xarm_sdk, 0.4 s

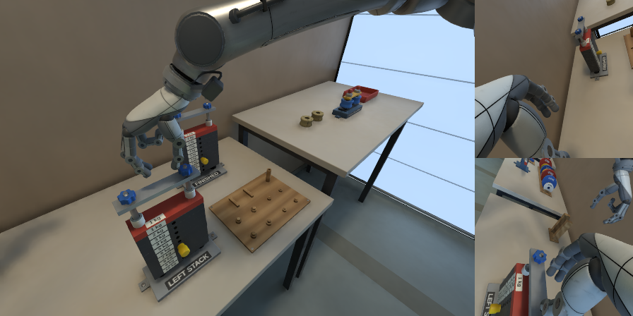R 469 71 329, 1 0 -100, -3 100 0, 35, tips 14 25 134, 26 76 135, 7 76 135, -11 43 71. L 535 419 372, -1 0 -100, -91 42 0, 62, tips 12 -12 134, 26 -90 135, 7 -90 135, -11 -43 71. Base. Head -11 36. Camera 140 -14 571, 79 -15 -59, -19 -98 0
right.set_servo_cartesian([469.3, 71.0, 329.2, -179.8, 0.4, -178.5])
right.set_gripper_position(288)
right.move_thumb(14.3, 25.0, 134.3)
right.move_index(25.7, 76.2, 135.2)
right.move_middle(7.0, 76.4, 135.2)
right.move_ring(-10.7, 43.3, 71.1)
left.set_servo_cartesian([535.0, 418.8, 372.2, 179.7, -0.4, -115.0])
left.set_gripper_position(507)
left.move_thumb(12.2, -11.8, 133.8)
left.move_index(25.9, -89.7, 135.0)
left.move_middle(7.2, -90.0, 135.0)
left.move_ring(-10.7, -43.2, 71.1)
base.move(0.0, 0.0, 0.0)
head.move(-10.9, 35.8)

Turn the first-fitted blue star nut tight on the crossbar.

right.set_servo_cartesian([455.0, 95.8, 329.1, -179.7, -0.1, -161.0])
right.set_gripper_position(286)
right.move_thumb(14.7, 24.5, 134.5)
right.move_index(25.7, 76.4, 135.4)
right.move_middle(6.8, 76.7, 135.3)
right.move_ring(-10.7, 43.2, 70.4)
left.set_servo_cartesian([535.0, 418.6, 372.2, 179.7, -0.3, -115.0])
left.set_gripper_position(504)
left.move_thumb(11.7, -11.6, 133.8)
left.move_index(25.9, -89.6, 135.0)
left.move_middle(7.2, -90.7, 134.9)
left.move_ring(-10.8, -43.2, 70.7)
base.move(-0.1, 0.0, 0.0)
